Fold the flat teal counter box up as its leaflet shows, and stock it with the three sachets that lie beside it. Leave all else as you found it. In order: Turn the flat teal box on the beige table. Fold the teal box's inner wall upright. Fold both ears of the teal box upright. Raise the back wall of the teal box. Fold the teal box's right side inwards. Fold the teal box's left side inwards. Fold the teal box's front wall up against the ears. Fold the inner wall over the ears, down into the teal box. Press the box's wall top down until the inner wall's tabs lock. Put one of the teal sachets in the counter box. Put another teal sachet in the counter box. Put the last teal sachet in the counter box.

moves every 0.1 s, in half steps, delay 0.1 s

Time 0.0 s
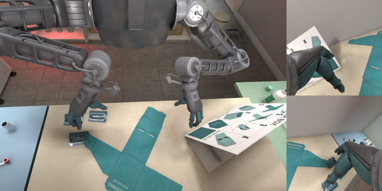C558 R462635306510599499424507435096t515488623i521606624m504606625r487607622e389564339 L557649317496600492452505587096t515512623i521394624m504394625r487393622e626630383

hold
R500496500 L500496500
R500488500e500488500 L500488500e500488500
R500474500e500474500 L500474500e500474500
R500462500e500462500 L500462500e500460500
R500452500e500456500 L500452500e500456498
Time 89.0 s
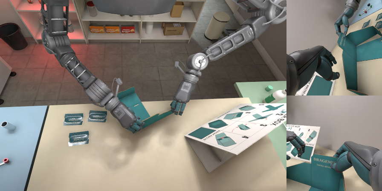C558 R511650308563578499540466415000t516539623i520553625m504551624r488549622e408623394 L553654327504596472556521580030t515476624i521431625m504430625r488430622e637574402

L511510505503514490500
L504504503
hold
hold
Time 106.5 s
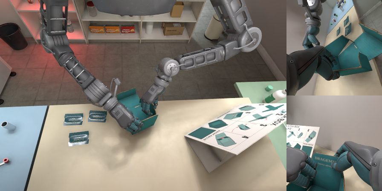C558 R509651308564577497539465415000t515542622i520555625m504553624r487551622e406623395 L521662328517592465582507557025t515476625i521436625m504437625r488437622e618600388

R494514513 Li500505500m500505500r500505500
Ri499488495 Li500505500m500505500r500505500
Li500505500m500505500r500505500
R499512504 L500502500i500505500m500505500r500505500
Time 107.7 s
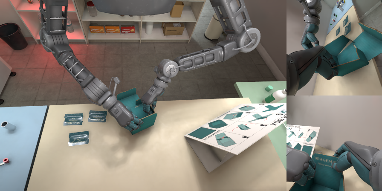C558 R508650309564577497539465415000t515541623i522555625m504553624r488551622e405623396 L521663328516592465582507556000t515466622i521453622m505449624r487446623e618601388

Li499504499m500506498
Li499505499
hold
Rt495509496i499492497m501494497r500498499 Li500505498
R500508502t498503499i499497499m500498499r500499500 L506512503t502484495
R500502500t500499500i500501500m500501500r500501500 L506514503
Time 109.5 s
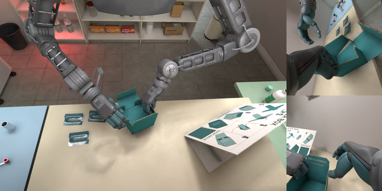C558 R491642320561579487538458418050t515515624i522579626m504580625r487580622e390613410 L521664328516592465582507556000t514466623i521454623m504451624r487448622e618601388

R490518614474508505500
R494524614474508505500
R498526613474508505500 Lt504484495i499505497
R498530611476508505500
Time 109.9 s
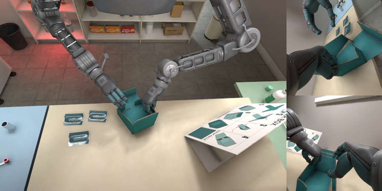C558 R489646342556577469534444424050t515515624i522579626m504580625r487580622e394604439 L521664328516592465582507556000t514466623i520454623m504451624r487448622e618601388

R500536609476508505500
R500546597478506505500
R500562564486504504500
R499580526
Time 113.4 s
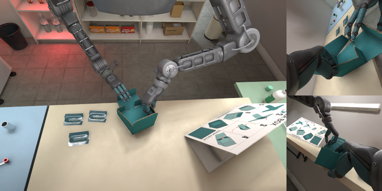C558 R490679357552573456533434432084t515515624i522611622m504617624r487614619e403607444 L520664328516592465582507556000t514466623i520454622m504451624r487448622e617601388

R502508498
hold
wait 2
R498502500
R498504496t500499500
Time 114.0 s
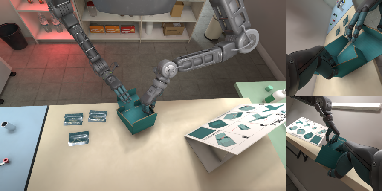C558 R490679357552573456533435432085t515515624i522614621m504617624r487615619e404608443 L520664328517592465582507556000t514466623i520453622m504451624r487448622e617601387

R500504488
R508502481
R511500476
R511498478
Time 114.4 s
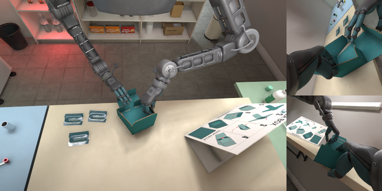C558 R491680354552573455533434432086t515514624i522614621m504617624r487615619e405610441 L520664328517592465582507556000t514466623i520453622m504451624r487448622e617601387

R506484487
R505468493t500501500
R503460494 Lt505485495i500506497r501505498
R504460487
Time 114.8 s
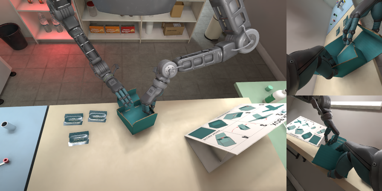C558 R492676351552573456533435432089t515512624i522614621m504617624r487615619e404609442 L520664328517592465582507556000t514466623i520453622m504451624r487449622e617601387

R508462483
R511464478
R513468476502500502500 L502514504
R515472472
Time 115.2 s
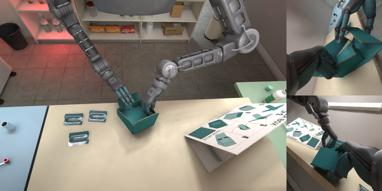C558 R494667347552573456534435432089t514511624i522614621m504617624r487615619e405609442 L520664328516592465582507557000t515465623i520453622m504452623r487451621e617601387

R516478470502500502500 Li500508497r500501500
R516484470504500501500
R516492470504502503500
R515496472504502503500 Lt504486496i500508496r501503499
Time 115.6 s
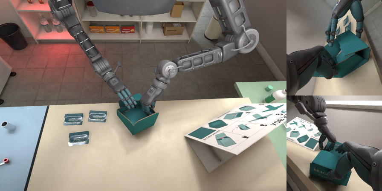C558 R497664341551575458534438430089t515512624i522614621m504617624r487615619e408612440 L520664327516592465582507557000t515465623i520453623m504452624r487451622e617601387

R513502476
R510502481502500502500
R505504489502500502500
hold
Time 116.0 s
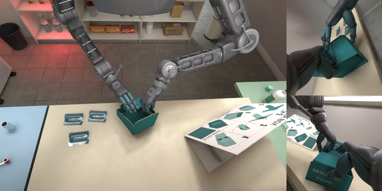C558 R499664337549577459535440428088t515512624i522614621m504617624r487615619e410614438 L520664327516592465582507557000t515465623i519453623m504452624r488451622e617601387

hold
hold
Li501499500m500495501r500495500
Lm500496500r501496500
Lt503487496i501501499m500496500r501496500
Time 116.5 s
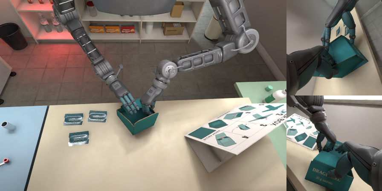C558 R499664337549577460535440428088t515513624i522614621m504617624r487615619e410614438 L520664328516592465582507557000t515463622i520450624m504448624r487448622e617602387

Lt503491497i500506497m500495500r501494501
Li500506497m500494501r500494501
Lt503493498i500505498m500493503r498493502
Lt503494498m500499502r498496501
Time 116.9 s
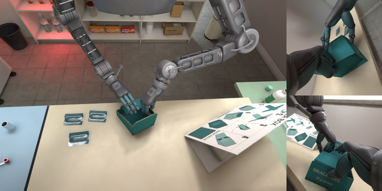C558 R499664337549577460535440428088t514512624i522614621m504617624r487615619e410614438 L520664328516592465582507557001t515460622i521447624m504441625r488440623e617602388

hold
hold
R498498502498496498500
R493496505498494498500 L502506500
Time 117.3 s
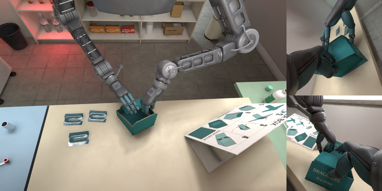C558 R499664337550577460536439429088t514512624i522614621m504617624r487615619e409614437 L520665328516592465582507557001t516460622i521447624m504441626r486437624e617602388

R489498509496496499500 L502506500
R490500515 L506506499
R496502513498500498500 L508506501
L508506503
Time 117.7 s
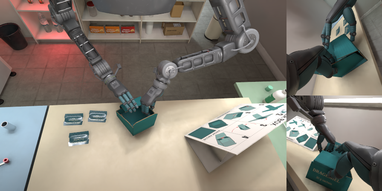C558 R497664340551576459536438431088t515512624i522614621m504617624r487615619e406613437 L521665328516592465582507557001t516460622i521447624m504441626r486437624e617601388

R500500498 L508506503
L508506503
hold
R500500500
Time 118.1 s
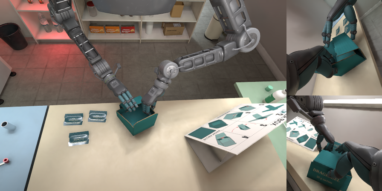C558 R497664339551575459536437431088t515513624i522614621m504617624r487615619e406613437 L522665328516592465582507557001t516460622i521447624m504441626r486437624e618601388

hold
hold
R505500489502498500500 L504508501
R508500481502498502500 L504510501
R509500475502498504500 L506510501
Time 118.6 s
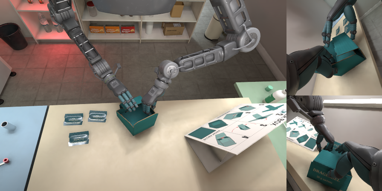C558 R498664338552576460537438431088t515513624i522614621m504617624r487615619e406614435 L522665328516592465582507557001t516460622i521447624m504441626r486437624e618601388

R510502481504498503500 L504510501
R507502489 L502510504
hold
hold
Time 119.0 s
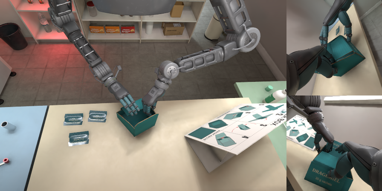C558 R499664335551577462539440430088t515513624i522614621m504617624r487615619e406615433 L522665328516592465582507557001t516460622i521447624m504441626r486437624e618601389

R502500500
Ri499493503m500493501r500492503
Ri500494502m500490502r500491503
Ri501491503m500490502r498491503
Ri502491503m499490502r496490502
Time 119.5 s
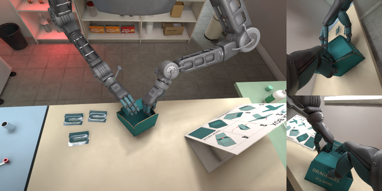C558 R499664335551577462539440430078t515513624i522604625m504607626r487606622e406615433 L522665328516592465582507557001t516460622i521447624m504441626r486437624e618601389

Ri504491503m499490501r496490502
Ri504490502m500490501r497490502
Ri502490502m500490500r499490501
Ri500490501m500490500r501490501
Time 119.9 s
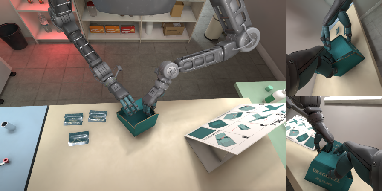C558 R499664335551577462539440430067t515513624i526592628m503596627r482595624e406615433 L522665328516592465582507557001t516460622i521447624m504441626r486437624e618601389

Ri499490501m500491500r501491500
Ri499490500m501491499r501491500
Ri499490500m501491499r501491500
Ri499490500m500491499r501491499
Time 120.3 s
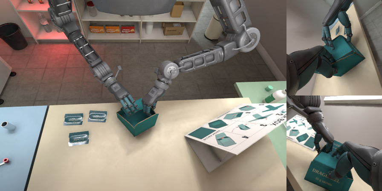C558 R499664335551577462539440430053t515512624i525577629m504582626r484581624e406616433 L522665328516592465582507557001t516460622i521447624m504441626r486437624e618601389

Ri499490499m500491498r501491499
Ri499491499m500491498r501491499
Ri499491498m500491497r502491498
Ri499491498m500491497r502491498
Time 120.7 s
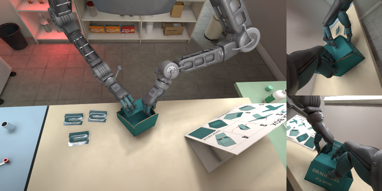C558 R499664335551577462539440430042t515512624i524566628m504572624r485571623e406615433 L522665328516592465582507557001t516460622i521447624m504441626r486437624e618601389

Ri499491498m501492497r501491498
R502502498i499491497m501492496r501491497
R501510496502496500500i498491497m501492496r501492497
R503516492504494501500i498491497m500492496r501492497
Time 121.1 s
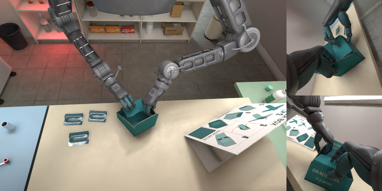C558 R499664335551577462539440430030t515512624i522554625m505561619r487560620e406616432 L522665328516592465582507557001t516460622i521447624m504441626r486437624e618601389

R501514492509496505500i499493497m500493496r501492496
R503510494513500506500i499492496m500493495r501492496
R503508494515500508500i500494497m500493495r501492496
R503510494517500508500i500497499m500493495r501493495
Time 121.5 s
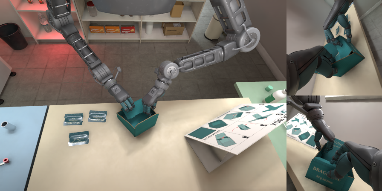C558 R500666334548582470543448426022t516512624i521546622m505550613r488549615e406617429 L522666328516592465582507557001t516460622i521447624m504441626r486437624e618601389

R503512494517500508500i500499500m500494495r501493495
R503514494517500508500m501494494r501493495e519510494
R501514494517500508500m500494494r501493495
R501514496519500508500m500494494r501494495
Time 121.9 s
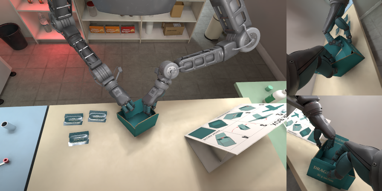C558 R500668333544587479545458421018t516511624i521545622m505543606r488543611e409619427 L522665328516592465582507557001t516460622i521447624m504441626r486437624e618601389

R501516496521500507500t499504500m500495494r501496497
R503518494521500509500m501495494r500499499
R501520494519500508500m501495494
R501520496519500508500m501495494r500496497
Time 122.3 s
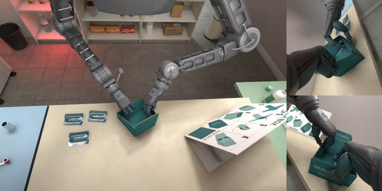C558 R501671332539592493548474416018t516509624i521545622m506538599r490539607e412621424 L522665328516592465582507557001t516460622i521447624m504441626r486437624e618601389

R500520498519500508500m501496494
R498520498519498506500
R498520500517498506500
R496520501513500504500
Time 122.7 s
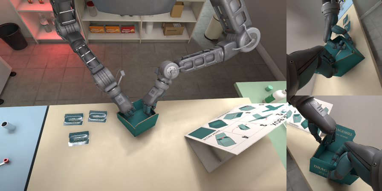C558 R501673332534594506550487414017t516509624i521545622m506535594r490537605e414623418 L522665328516592465582507557001t516460622i521447624m504441626r486437624e618601389

R498518502508500503500m501498498
R497516504506500501500t499507500
hold
R497512506t498508500
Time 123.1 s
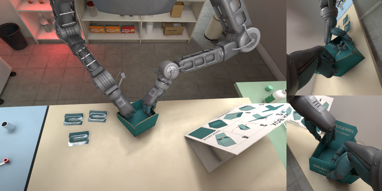C558 R501674332533594510551492414017t516508624i521545622m507534592r490537605e415624416 L522666328516592465582507557001t516460622i521447624m504441626r486437624e618601389

hold
hold
R499512506501500508500t499510500i500508503m497519527r498523517 L500504502t501496499i500504499m500501500r500501500
R499512508500500518500t499514499i500506502m497529533 L500502502t500499500i500501500m500501500
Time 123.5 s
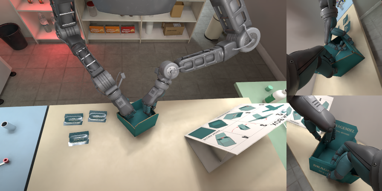C558 R501675332531595510551493414018t516509624i521547623m506538599r490542611e415624416 L522665328516592465582507557001t516460622i522447624m504442626r486437624e618601389

R503510508501500520500t500518499i500501501m498525526r498516511 L500500502t500501500i500498500m500498500r500498500
R504504503500498518500t500513499m500506505 L500496500t500503500i500496500m500495500r500495500
R502504502500498512500t501511499i499491498m500499501r500499500 L500478498t501503500
R499504506i499493498m500497500 L498462500500498502500
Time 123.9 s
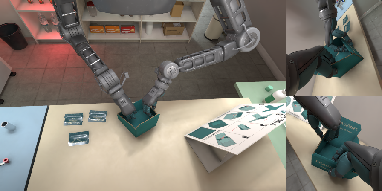C558 R501676333519598511552499415021t516520624i521552625m504559623r488558622e420625416 L522665328517592465582507557007t516463622i522444625m504439626r486435624e618600388

R495506509t500506500i500494499 L497460504504490503500
R495506509t500504500i500496499m500500501 L493468507507482507500t500501501i500497500m500498500r500498499
R495508509t500502500 L491478505509472511500i500496500r501499499
R495510511t500501500 L493486507512468513500m500499499e484516502
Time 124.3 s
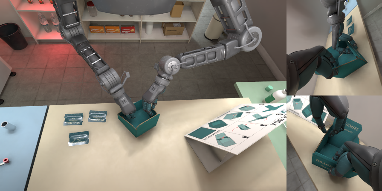C558 R500676333518598510552499415019t516521625i521550626m504558625r488557621e419625417 L521657329516594470576508564012t516465623i522441625m504436626r487432624e618601389

R494512513i500498499 L493488509512466513500e482518502
R493512511t500502500 L491490509512464513500t500501500e481522506
R491514509501500504500i500501500 L491492509512464513500t499503501r500502499
R489516507m500501500 L491492509512466513500i499499501r500503499
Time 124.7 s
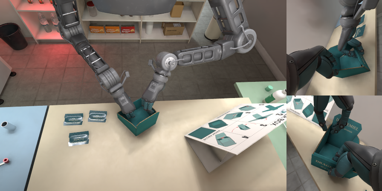C558 R500677335518598510552499415020t516518625i521547625m504559625r488557621e418625418 L520655331513597482557508582013t516465623i522438625m504436626r487432623e614605390

R489514505499500504500 L491492509511466511500t499503501m500501500r500503499
R488514503497500504500 L491492507511464511500
R490512503 L491494507510464513500
R494512503 L489496509510466513500t500501500
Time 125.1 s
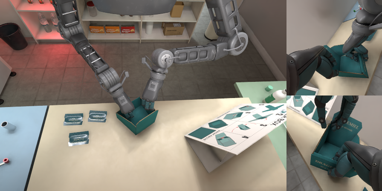C558 R498678335516598509552500415022t515517625i521547625m504559625r488557621e418624419 L518654333507599493535504594017t515469624i521437626m504437625r487435622e609610392

L489496509512466513500
L487496508514466512500i500499500
L483500510514466512500e468522504
Rt500504499 L479502511514466512500
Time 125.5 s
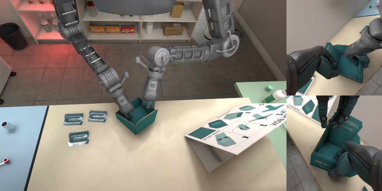C558 R498679335515598509552499415022t515517625i521547625m504559625r488557621e418624419 L515653335498600502511498599018t515469624i521437626m504437625r487435622e603615394

L477504513516466512500
L477506513516466512500
L477508511514468512500
L477510511514468512500
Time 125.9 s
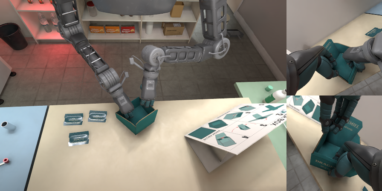C558 R497679335515598509552499415022t515517624i521547625m504559625r488557621e418624419 L510654337488599511487488598018t515469624i521436626m504437625r487435622e594620396

L477510509516466512500
L479514509516468512500
L485522508509478509500
L493530507504490503500
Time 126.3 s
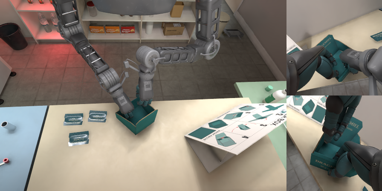C558 R497679335515598509552499415022t515517624i521547625m504559625r488557621e418624419 L505656339476595517467475591018t515469624i521436626m504437625r487435622e587624400

L496524502
hold
hold
hold
